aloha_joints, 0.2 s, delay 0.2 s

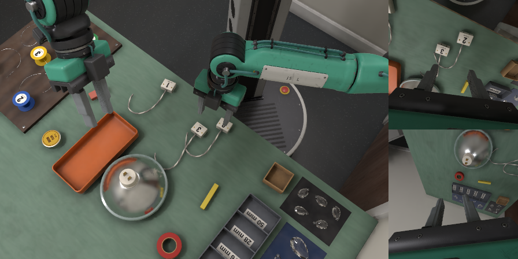R joints 16 126 -45 138 68 -20 -6, 399 -473 1199, 54 6 -84, -72 54 -43, 37. L joints 53 -11 -96 94 44 -90 70, 327 -237 975, 15 -13 -98, 59 81 -2, 59. Torso joints 837. Camera 710 -331 1776, -40 4 -92, 15 99 -2
[0.929, -0.199, -1.674, 1.644, 0.766, -1.565, 1.216, 0.54, 0.284, 2.203, -0.794, 2.406, 1.179, -0.346, -0.108, 0.34, 0.837]

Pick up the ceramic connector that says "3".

[0.875, -0.231, -1.794, 1.588, 0.672, -1.447, 1.128, 0.54, 0.324, 2.212, -0.920, 2.382, 1.036, -0.130, -0.292, 0.34, 0.837]
